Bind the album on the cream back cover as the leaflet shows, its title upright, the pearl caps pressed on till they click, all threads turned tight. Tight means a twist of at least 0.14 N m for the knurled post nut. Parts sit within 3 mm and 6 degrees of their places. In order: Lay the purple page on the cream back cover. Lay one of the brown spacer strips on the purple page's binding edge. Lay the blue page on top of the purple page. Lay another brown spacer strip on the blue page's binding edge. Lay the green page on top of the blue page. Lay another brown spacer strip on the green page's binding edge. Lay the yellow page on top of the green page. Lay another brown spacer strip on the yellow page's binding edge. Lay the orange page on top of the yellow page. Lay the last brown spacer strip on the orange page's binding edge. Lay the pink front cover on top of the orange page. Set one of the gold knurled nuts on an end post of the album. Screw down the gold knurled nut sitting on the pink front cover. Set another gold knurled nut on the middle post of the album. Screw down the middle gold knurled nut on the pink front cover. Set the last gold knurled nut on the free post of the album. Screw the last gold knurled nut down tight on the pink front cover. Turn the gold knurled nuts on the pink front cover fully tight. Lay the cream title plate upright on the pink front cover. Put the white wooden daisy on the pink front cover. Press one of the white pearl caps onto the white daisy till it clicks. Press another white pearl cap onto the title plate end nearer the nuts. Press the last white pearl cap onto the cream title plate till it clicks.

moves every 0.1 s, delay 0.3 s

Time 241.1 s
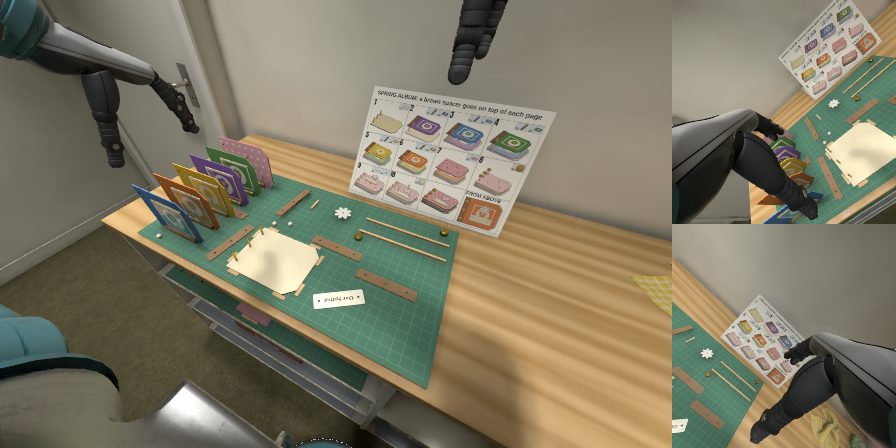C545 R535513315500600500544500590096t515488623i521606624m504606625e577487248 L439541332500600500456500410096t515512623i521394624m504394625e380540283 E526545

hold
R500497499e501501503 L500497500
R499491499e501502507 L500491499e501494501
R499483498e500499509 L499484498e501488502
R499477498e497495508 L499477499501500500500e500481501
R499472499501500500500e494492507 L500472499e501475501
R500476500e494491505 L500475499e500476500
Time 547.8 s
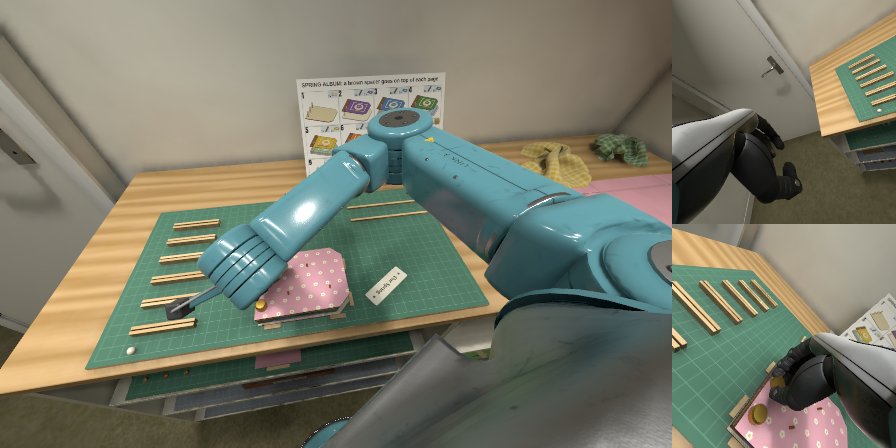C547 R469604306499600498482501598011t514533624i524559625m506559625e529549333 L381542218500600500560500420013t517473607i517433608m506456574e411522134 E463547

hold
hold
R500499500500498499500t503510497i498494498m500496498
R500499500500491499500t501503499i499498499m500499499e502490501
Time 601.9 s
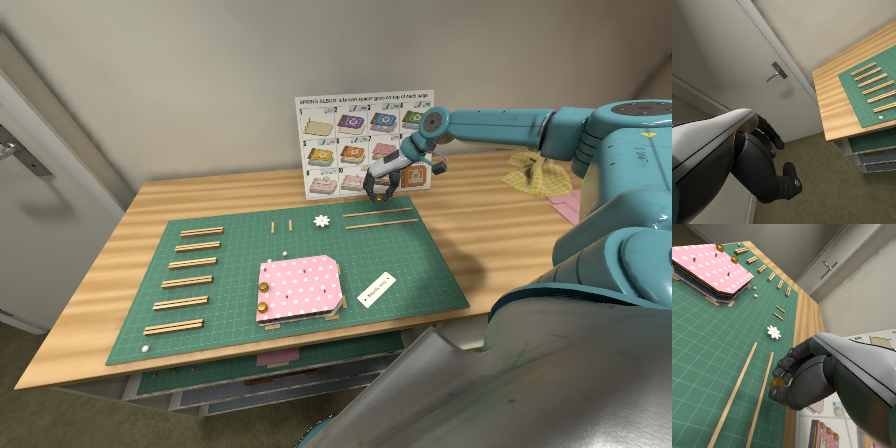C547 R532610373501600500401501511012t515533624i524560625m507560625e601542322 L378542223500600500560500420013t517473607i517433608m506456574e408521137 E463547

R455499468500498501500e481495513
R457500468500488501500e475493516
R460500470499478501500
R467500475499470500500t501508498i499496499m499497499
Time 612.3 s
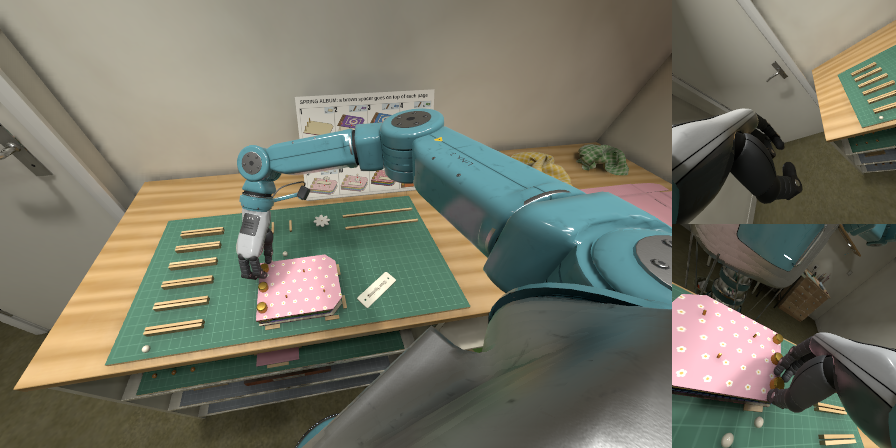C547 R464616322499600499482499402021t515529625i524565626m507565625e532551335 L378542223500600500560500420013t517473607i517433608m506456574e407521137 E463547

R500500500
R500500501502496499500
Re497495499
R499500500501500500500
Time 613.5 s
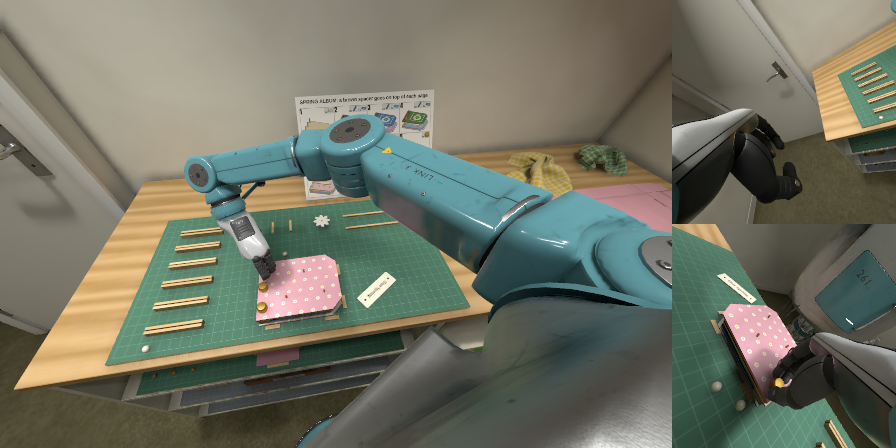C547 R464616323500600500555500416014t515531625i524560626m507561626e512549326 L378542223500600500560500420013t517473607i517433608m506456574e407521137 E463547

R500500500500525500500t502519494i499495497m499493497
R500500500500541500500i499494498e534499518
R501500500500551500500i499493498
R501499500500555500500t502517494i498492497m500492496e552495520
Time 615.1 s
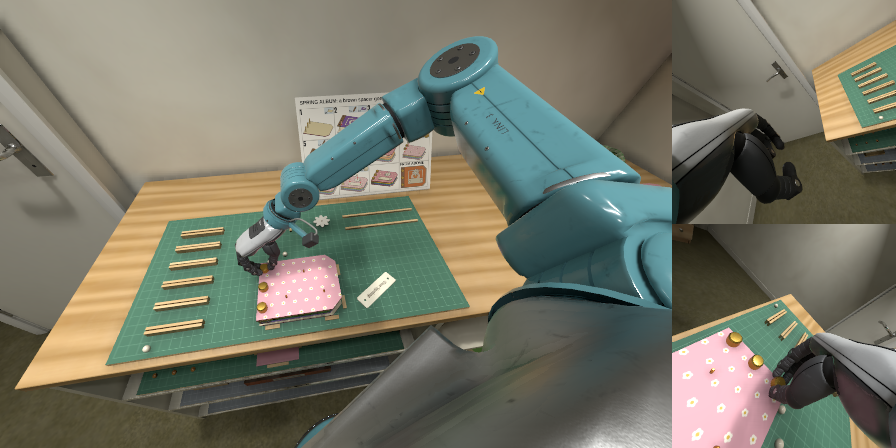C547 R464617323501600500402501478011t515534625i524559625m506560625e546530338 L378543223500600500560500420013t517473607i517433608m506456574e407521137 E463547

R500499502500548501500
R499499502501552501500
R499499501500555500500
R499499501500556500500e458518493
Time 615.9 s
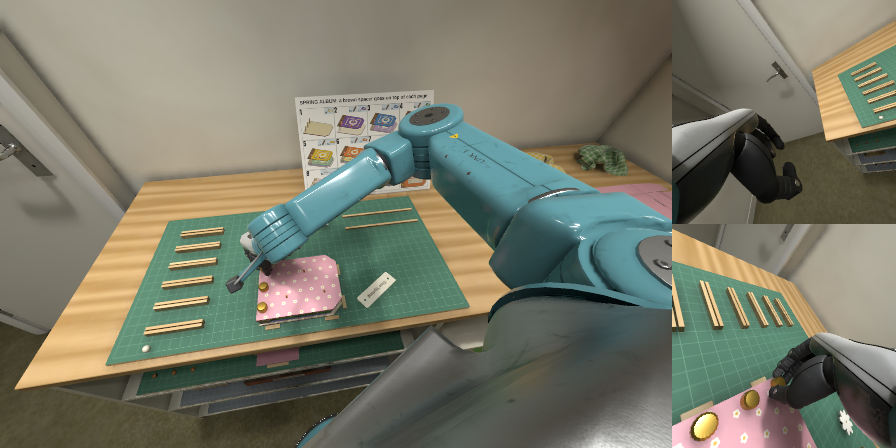C547 R464617322500600498436501577011t515534625i524559625m506560625e540550337 L378542223500600500560500420013t517473607i517433608m506456574e407522137 E463547

R501499500501545499500e464489485
R501499500501524498500
R501499500500507499500
hold
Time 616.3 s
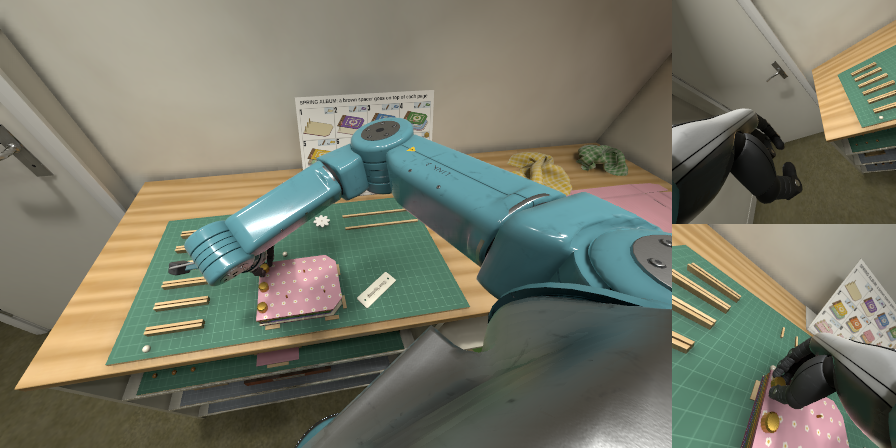C547 R464617322499600499521501598011t515534625i524559625m506560625e521551331 L378542223500600500560500420013t517473607i517433608m506456574e407521137 E463547

hold
R500499500500497500500t501509498i499496499m500496499e501495501
R500498500500491500500t500501500i500499500m500499500e501487502
R500498500500473500500t500499500i500501500m500501500e511479508
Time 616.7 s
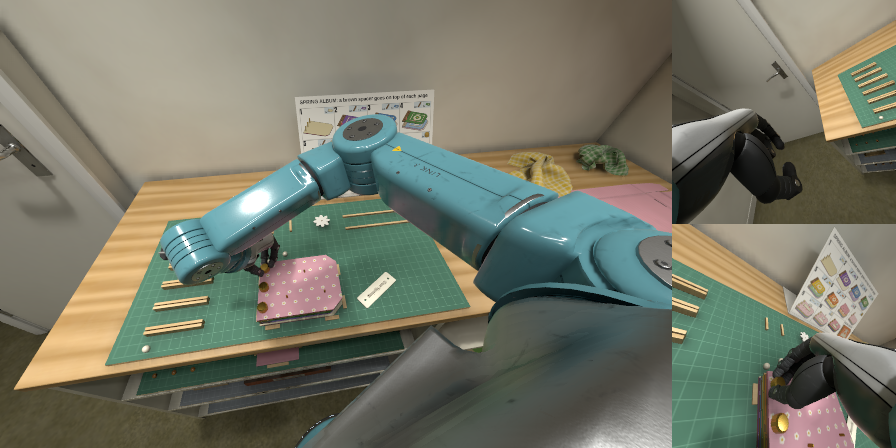C547 R464617322500600500541500591011t515534625i524559625m506560625e516550329 L378542223500600500560500420013t517473607i517433608m506456574e407521137 E463547

R500498500500455500500t500499500i500501500m500501500
R501498500500447500500t500499499i500502499m500502499
R501499500500445500500t499498499i500503499m500503499
R501500500500444500500t499497499i500503500m500503500
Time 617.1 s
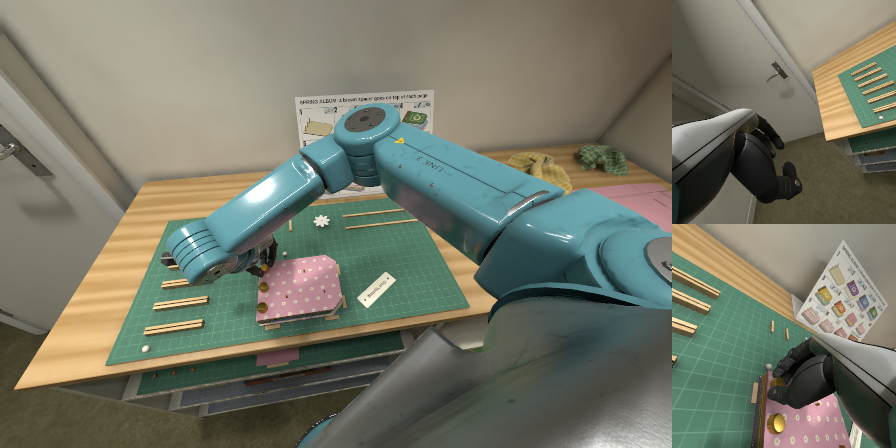C547 R464617322500600500523500597014t515532625i524560626m506561626e518545330 L378542223500600500560500420013t517473607i517433608m506456574e407521137 E463547

R500500500500444500500m500501500e545486510
R500501500500444500500
R501500499499446500500i500501500e531481503
R501501500499453500500t500501500m500501500
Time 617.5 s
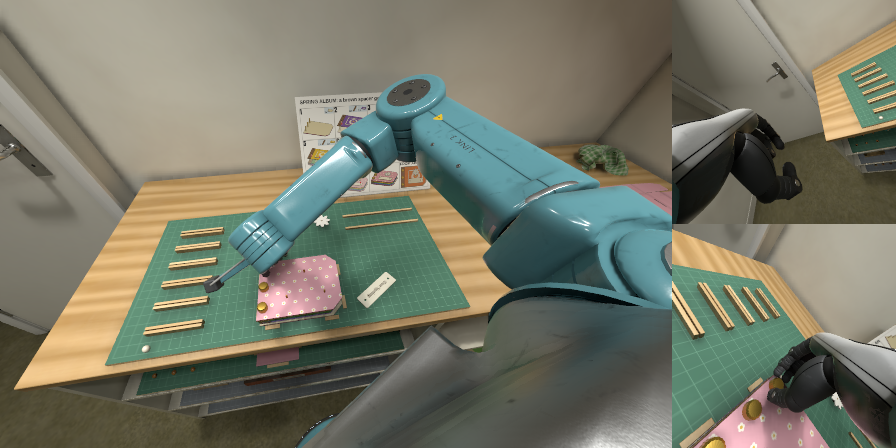C547 R464616323500600500446500584019t515529624i524563625m506564625e535540337 L378542223500600500560500420013t517473607i517433608m506456574e407521137 E463547

R499500500499460501500e495469495
R499500499499465500500
R501499500499474500500e467457484
R499498503500485501500e482479491 Le501501500
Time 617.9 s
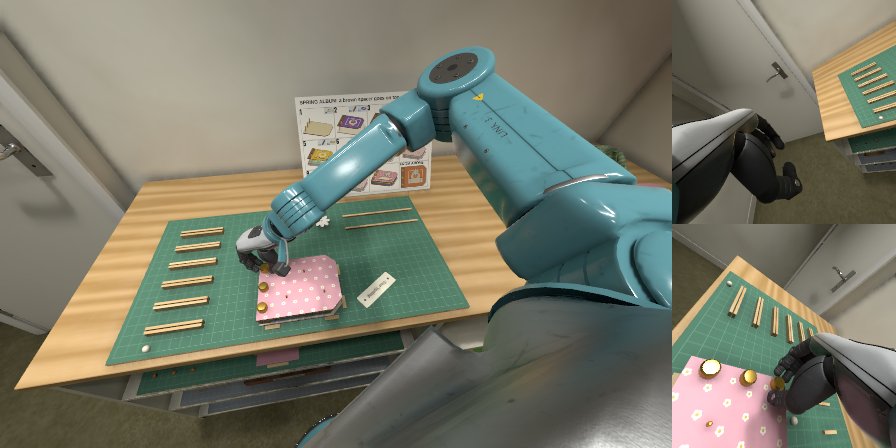C547 R464617322501600500403501523021t515528624i524564625m506564625e547532338 L378542223500600500560500420013t517473607i517433608m506456574e407521137 E463547

R497499502501490501500
R499500500500491500500
R501500500500491500500e523533511
R501500501500491500500
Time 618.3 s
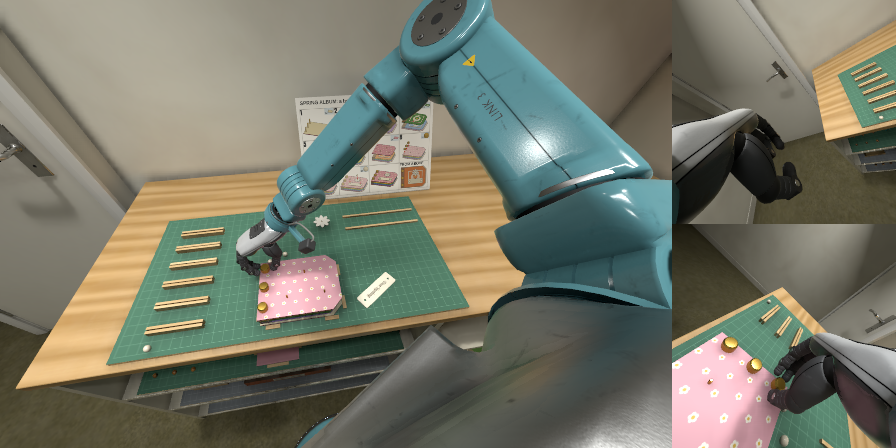C547 R464617322501600500401501486021t515529624i524564625m506565625e538518334 L378543223500600500560500420013t517473607i517433608m506456574e407522138 E463547

R500500501500491500500
R500501500500490500500
R500500500500490500500e507519503
R500500500500491500500
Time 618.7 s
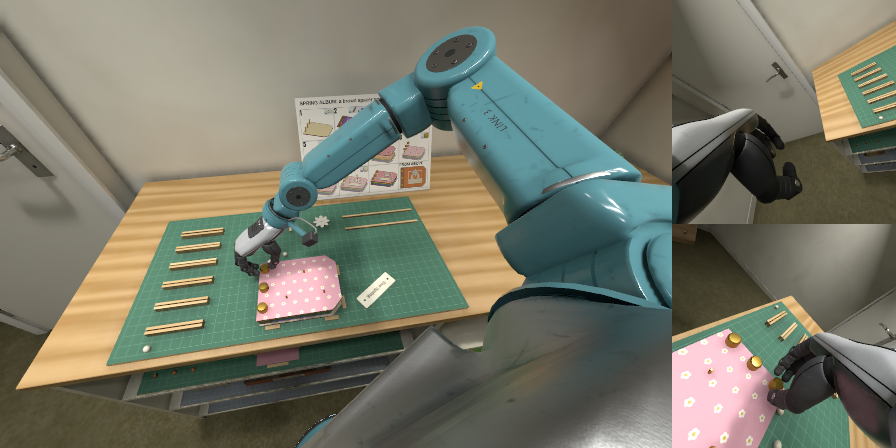C547 R463617323500600500404500472021t515528624i524564625m506565625e545530338 L378543223500600500560500420013t517473607i517433608m506456574e407521137 E463547

R500500500500491500500
R500499500500490500500e503517500
R500501500500477500500e498532499
R501501501500460500500
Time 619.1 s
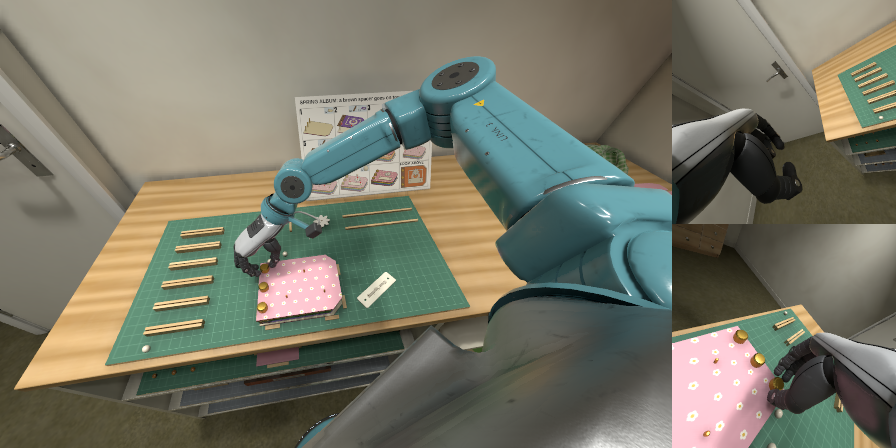C547 R464616322500600500409500458021t515528624i524564625m506565625e548536339 L378542223500600500560500420013t517473607i517433608m506456574e408521137 E463547

R500501500500449500500
R499500499500445500500
R499500499500444500500
R499500500501444500500e445502483
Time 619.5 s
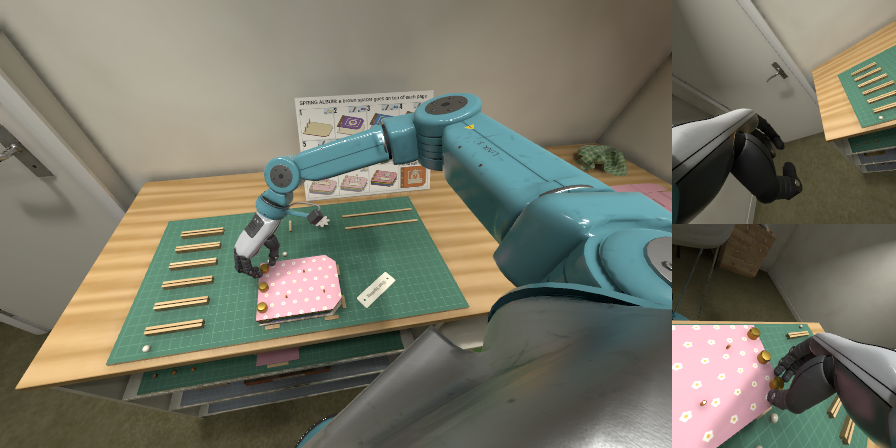C547 R464617323501600500429500430021t515529624i524564625m506565625e546548339 L378543223500600500560500420013t517473607i517433608m506456574e407521137 E463547

R500500500501444499500e445495479
R500499500501445499500
R499499500501460499500
R499499500502482499500
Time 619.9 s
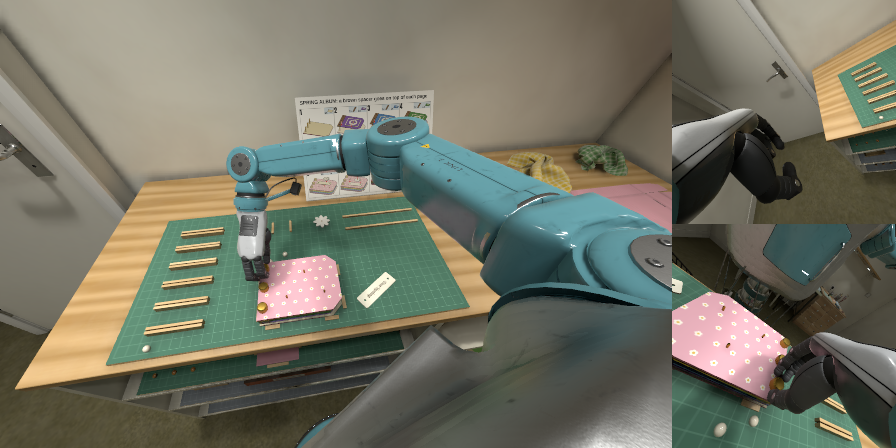C547 R464617322499600499502499400021t515529624i524564625m506565625e526552333 L378542223500600500560500420013t517473607i517433608m506456574e407521137 E463547

R500500501
hold
Rt500501500
Rt500505500i500496500m500496500
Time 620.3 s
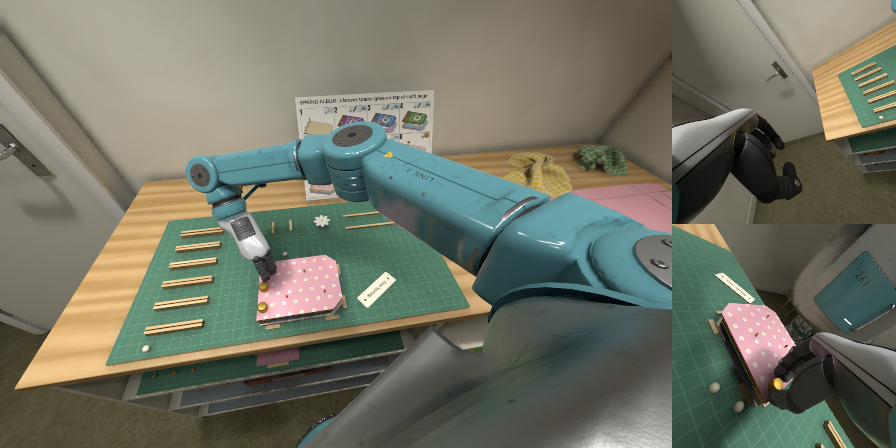C547 R464616322500600499555499417021t515528624i524564625m506565625e512551326 L378542223500600500560500420013t517473607i517433608m506456574e408521137 E463547

R500500500500502500500
R500501500t500502500i500496500m500496500
R500501500500502500500t500499500i500496500m500496500e501497501
R500500500500506500500i500496500m500496500
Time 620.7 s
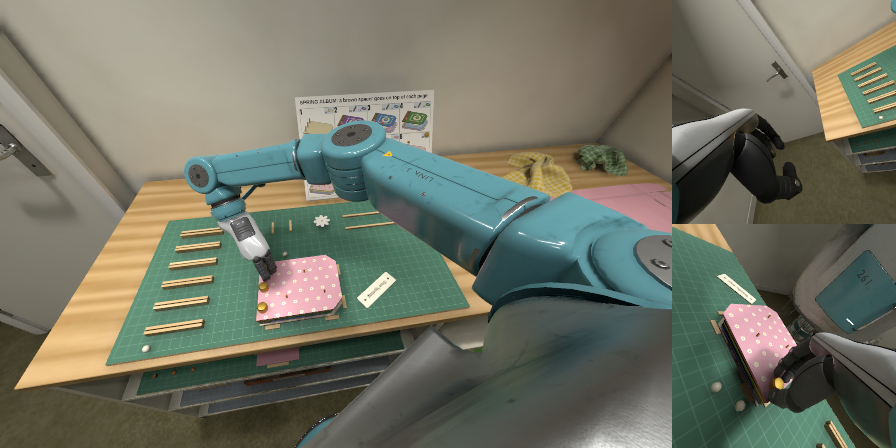C547 R464616322500600500555500417017t515530624i524562625m506563625e512551326 L378542223500600500560500420013t517473607i517433608m506456574e408521137 E463547

R500500500500511500500t501503499i499500500m500500499
R500501501500525501500t501510498i499498499m500498499
R500501501500542501500t502515496i499495498m500495498e536500519
R500500500500552500500t502514496i499493498m500494498
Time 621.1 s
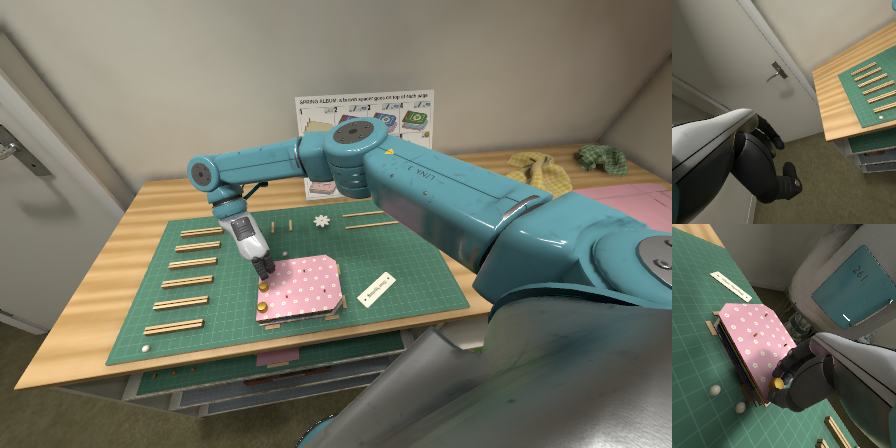C547 R464616322500600500549500413015t515529625i524559626m506560626e513550327 L378542223500600500560500420013t517473607i517433608m506456574e408521137 E463547

R500500500500554500500t502515495i498492497m499493497
R500500500499555501500e553494515
R500500500499554501500
R500499500499550501500
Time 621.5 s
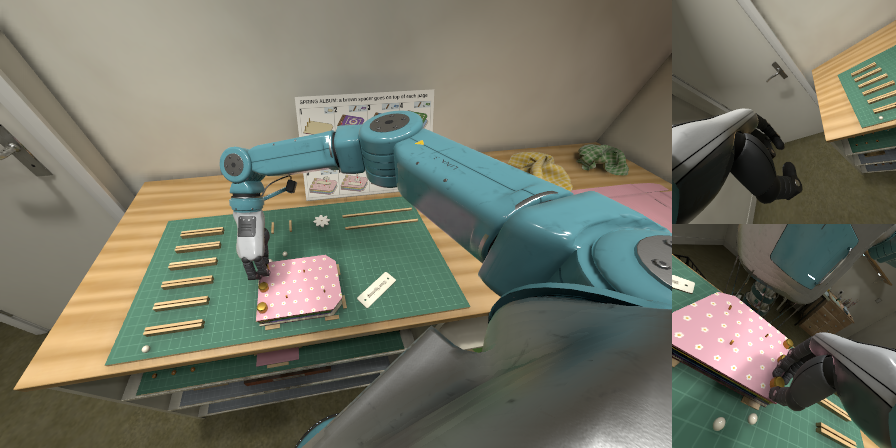C547 R464617322500600501499501400012t515533624i524560625m507560625e526550333 L378542223500600500560500420013t517473607i517433608m506456574e407521137 E463547

R499499500500545501500e527477505
R499500500500541501500e512467502
R499499500499534501500
R500499500499528501500
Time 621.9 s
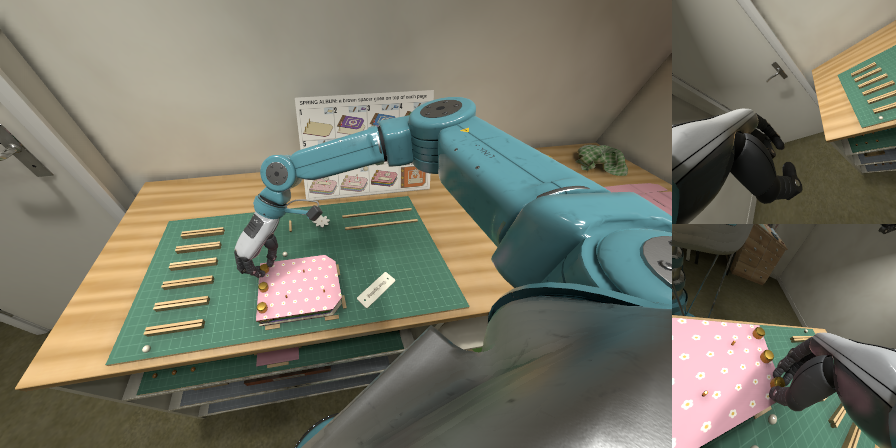C547 R464617323501600500424501435011t515533624i523560625m506560625e546547338 L378543223500600500560500420013t517473607i517433608m506456574e407521137 E463547

R500500500499525500500e499486499
R500500499499524500500e507508501
R500500499500528500500
R500500500500535500500
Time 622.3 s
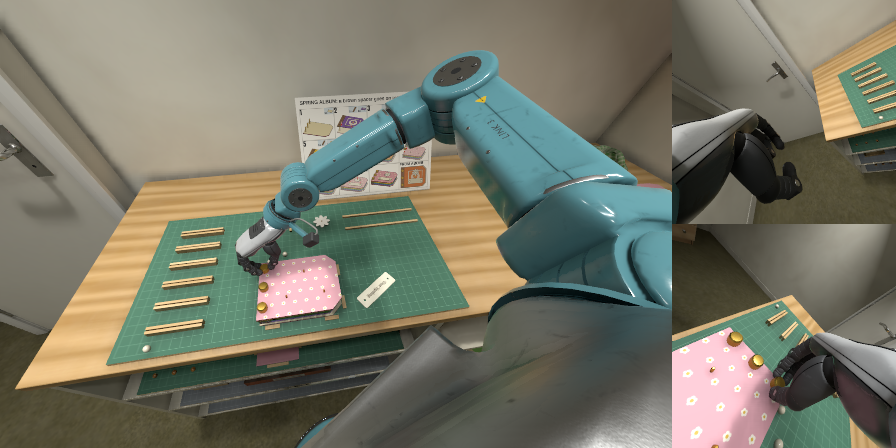C547 R464617323500600500403500477011t515533624i523560625m506560625e549534339 L378543223500600500560500420013t517473607i517433608m506456574e407521137 E463547

R499499501500539500500
R499499501500545500500
R499499501500551500500e474520497
R499500501500554500500
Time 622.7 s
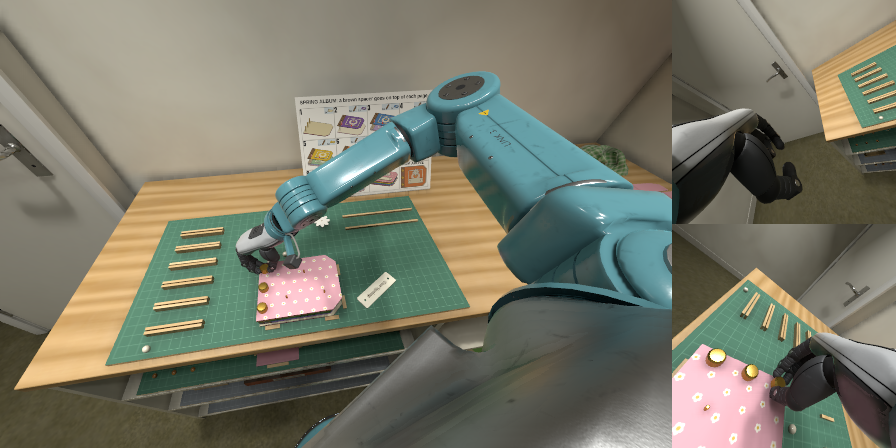C547 R464617322501600499402501522011t514534624i523559625m505560625e552540339 L378542223500600500560500420013t517473607i517433608m506456574e407521137 E463547

R500500501501555500500e456516491
R500500501501555500500
R500500501501555499500e454516484
R500500500500555499500e454503483
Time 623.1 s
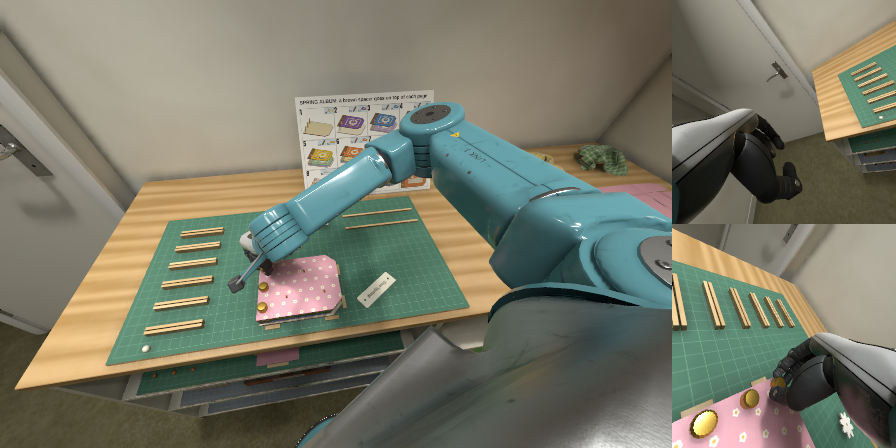C547 R464617322500600498442501582011t515533624i523559625m505560625e543549338 L378542223500600500560500420013t517473607i517433608m506456574e407521137 E463547

R501500500500554499500e455487483
R501499500500537499500t501513496i499493498e470485488
R501499500500516499500
hold
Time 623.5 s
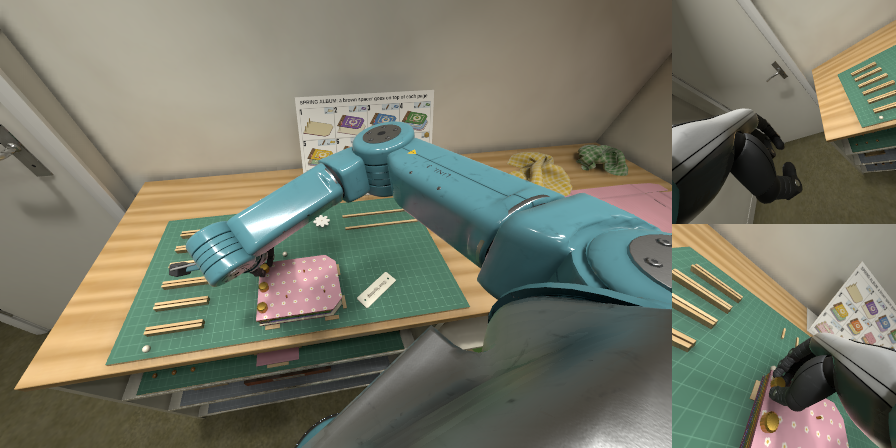C547 R464617322499600499519501598011t515533624i523559625m505560625e524554332 L378542223500600500560500420013t517473607i517433608m506456574e407521137 E463547

hold
R500499500500497499500t501511497i499494498m500495498e500495501
R500498500500491500500t500505499i500498499m500498499e501487502
R500498500500473500500t500499500i500501500m500501500e511479508
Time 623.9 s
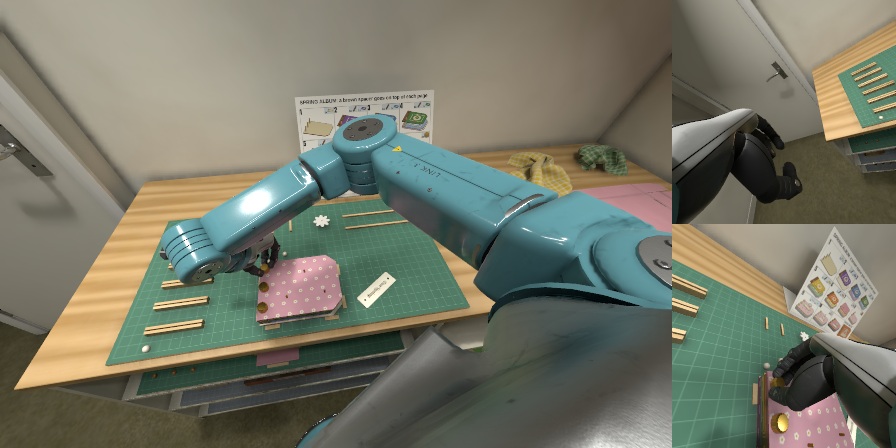C547 R464617322499600500541501591011t515533624i524559625m505560625e517550329 L378542223500600500560500420013t517473607i517433608m506456574e407521137 E463547

R500498500500455500500t500499500m500501500
R501499500500446500500t500499500i500502500m500501500
R501499500500444500500t500499500i500502500m500502500
R500500500500444500500t500498500i500502500
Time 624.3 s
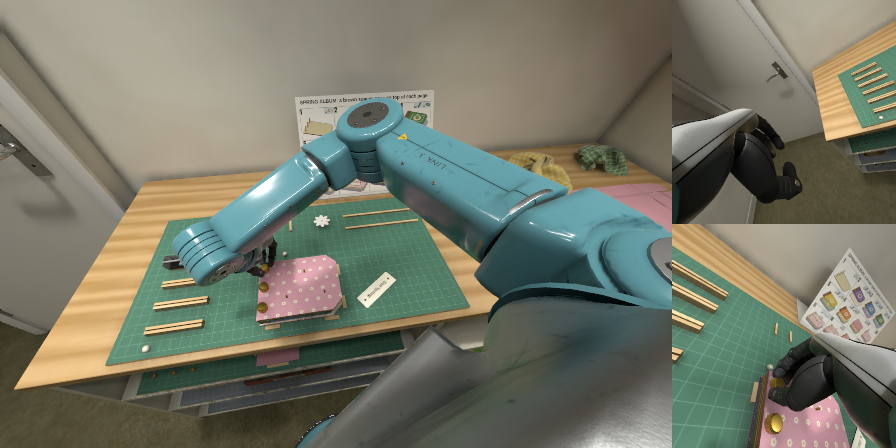C547 R464617322500600500515500599014t515531624i524560625m505561625e518545330 L378542223500600500560500420013t517473607i517433608m506456574e408521137 E463547

R500500500500445500500e544486510
R501500500499445500500
R501500499499445500500i500502500m500501500e531480503
R500500500499452501500m501502500
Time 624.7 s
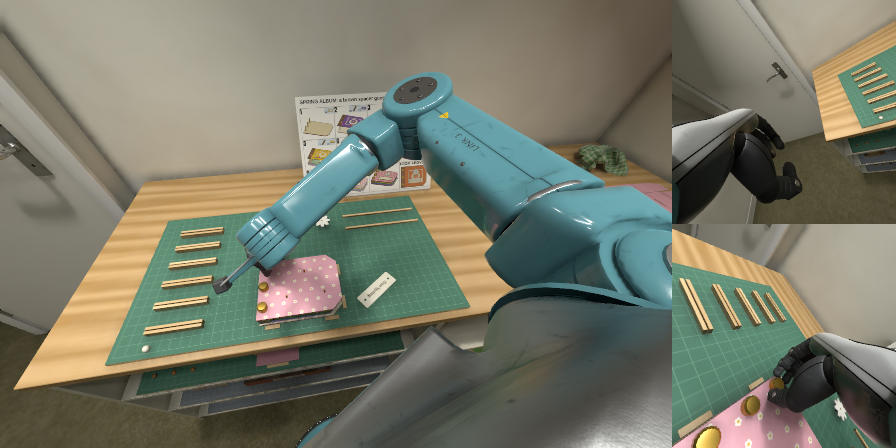C547 R464616322501600500438501578018t515529624i524562625m505563625e535540337 L378542223500600500560500420013t517473607i517433608m506456574e407521137 E463547

R499500500499461501500e498470496
R500500499499465500500
R500499501499474500500e470460486 Le500499500
R498498503500485501500e481478490 Le500499500
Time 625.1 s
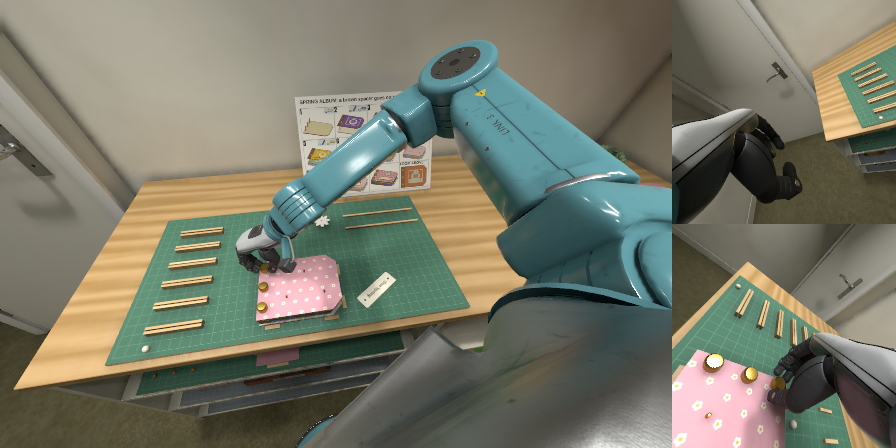C547 R464617322501600500401501516020t515529624i524564625m506564625e547531338 L378542223500600500560500420013t517473607i517433608m506456574e407521137 E463547

R497500501501490501500
R499500500500491500500
R501500501500491500500e523531511
R501500501500491500500
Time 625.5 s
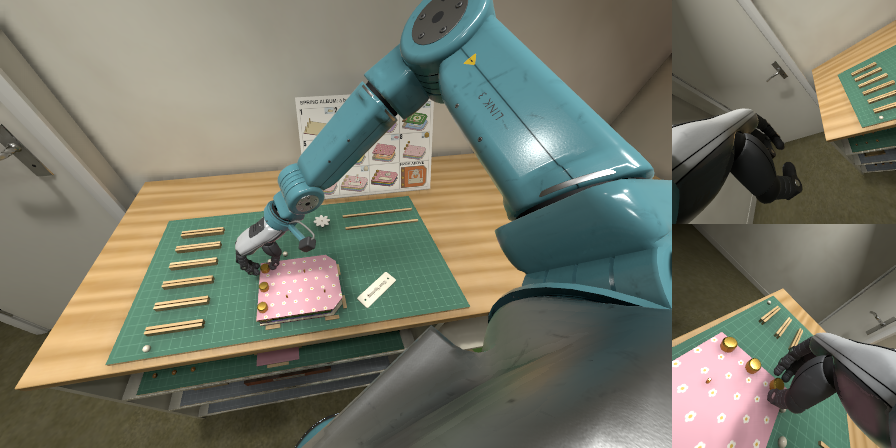C547 R464616323500600500401500483021t515529624i524564625m506565625e538518334 L378542223500600500560500420013t517473607i517433608m506456574e407521138 E463547

R500500500500491500500
R500500500500491500500e511522504
R501500500500491500500
R501500501500491500500
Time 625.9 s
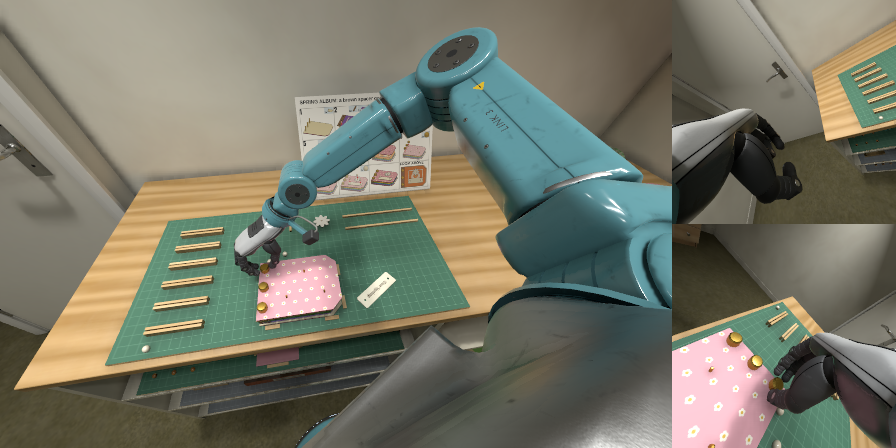C547 R464616322500600500404500471021t515528624i524564625m506565625e545529338 L378542223500600500560500420013t517473607i517433608m506456574e407521137 E463547

R500500500500491500500
R499501500500490500500e502516500
R499501500500478500500e498530499
R500501501500461500500
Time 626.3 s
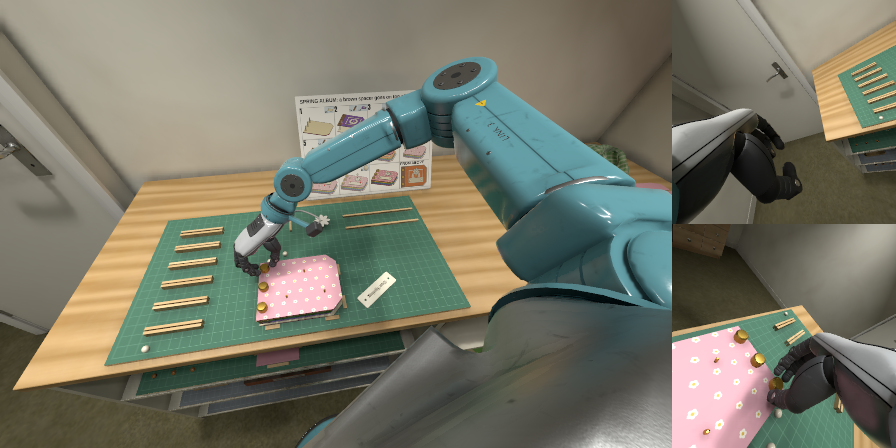C548 R464616322500600500409500459021t515528624i524564625m506565625e549536339 L378542222500600500560500420013t517473607i517433608m506456574e407521137 E463547

R501501500500450500500
R499499499500445500500
R499500499500444500500
R499500500501444500500
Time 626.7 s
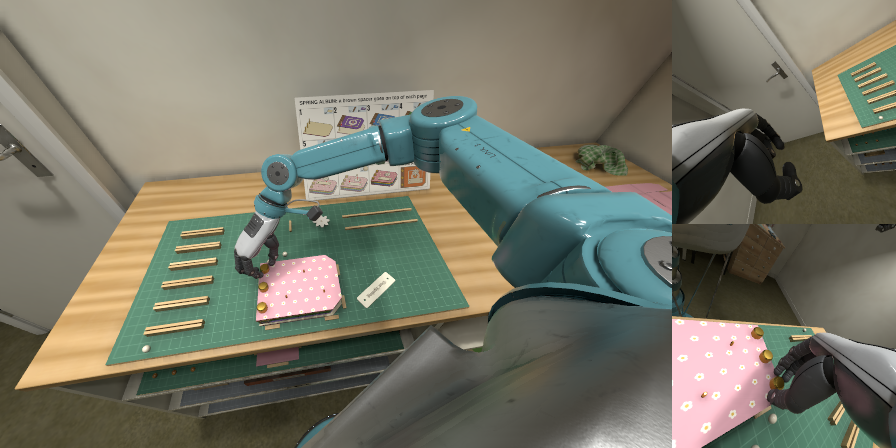C547 R464617323500600500435500424021t515528624i524564625m506565625e546547338 L378543223500600500560500420013t517473607i517433608m506456574e407521137 E463547

R500500500501444499500e446497479
R499499500501444499500e449491476
R499499500502459499500
R499499500502481499500
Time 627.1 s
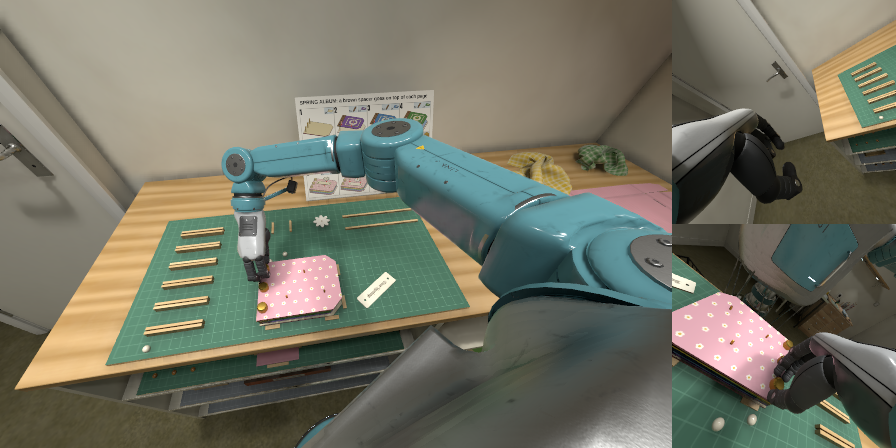C547 R464617322499600499511499401021t515528624i524564625m506565625e527553333 L378543223500600500560500420013t517473607i517433608m506456574e407521137 E463547

R500500501501495500500
hold
R500500501501500500500t500501500m500499500
R500500500t500505500i500495500m500495500
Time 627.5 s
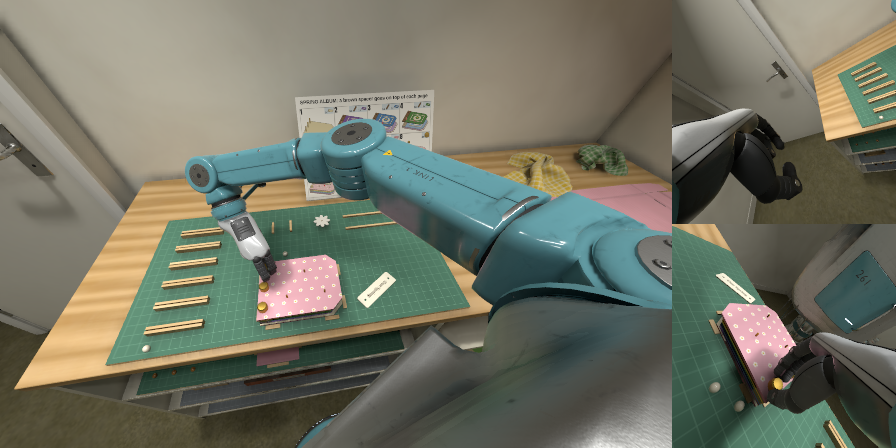C547 R464616322500600499555499417021t515528624i524564625m506565625e512551326 L378542223500600500560500420013t517473607i517433608m506456574e407521138 E463547

R500501500501502500500t500505500
Rt500505500i500495500m500495500
R500500500500502500500t500499500m500495500
R500500500500506500500t501504499m500498499
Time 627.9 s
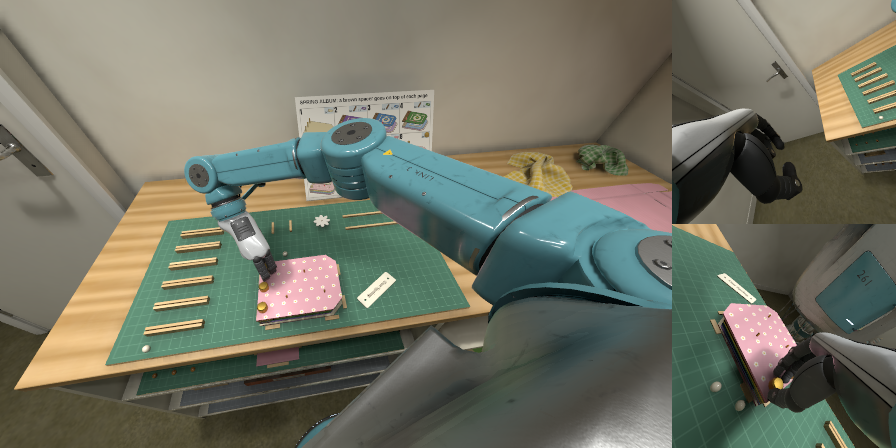C547 R464616322500600500555500417017t515530625i524562625m506562625e512550326 L378542223500600500560500420013t517473607i517433608m506456574e407521137 E463547

R500501500500511500500t501511497i499496499m500497498
R500501501500524500500t502517495i498494498m500495497
R500501500499540500500t502517494i498493497m499493496e532499517
R500500500499550500500t502517495i498492497m499492497
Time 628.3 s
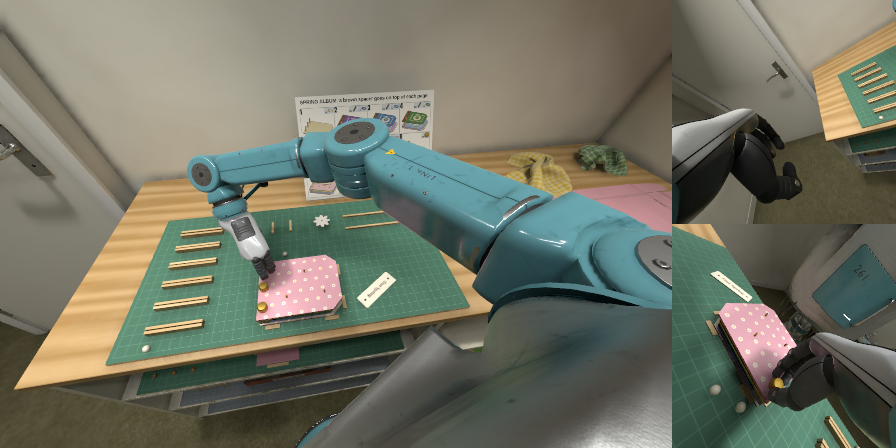C547 R464616322500600500549500413014t515531625i524560626m506560626e513551327 L378542223500600500560500420013t517473607i517433608m506456574e407521138 E463547

R500500500500554500500
R500500500500555501500t502516495e554494516
R500500500500554501500
R500500500499550501500e541486508
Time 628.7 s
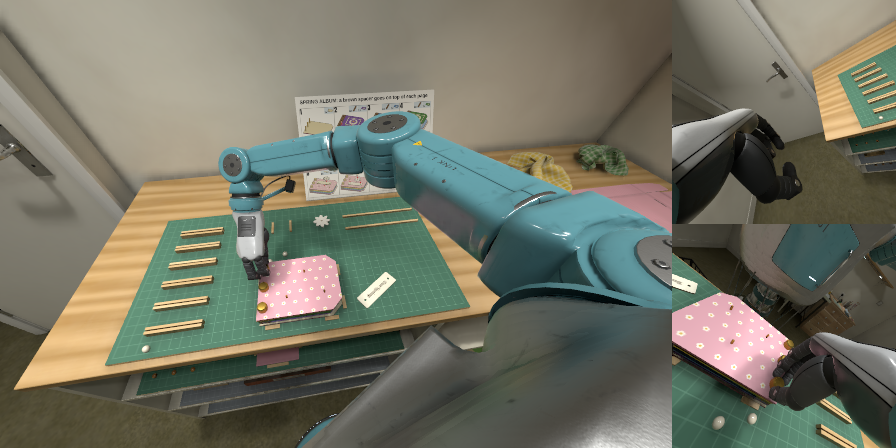C547 R464617323501600500492500400011t515533624i524560625m506559625e525551333 L378542223500600500560500420013t517473607i517433608m506456574e407521137 E463547

R500500500499545501500e529478505
R500500500500541501500
R500500500500533501500e506470500
R499500500499525501500
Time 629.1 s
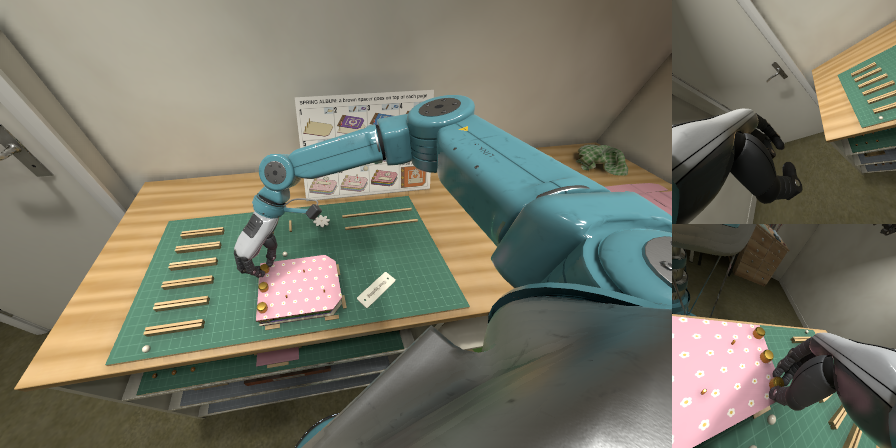C547 R464617323501600500425501434011t515533624i524560625m506559625e545547338 L378542223500600500560500420013t517473607i517433608m506456574e407521137 E463547

R499500500499520500500e488468496
R500500499499519500500
R500500499499519500500
R500501498499523499500
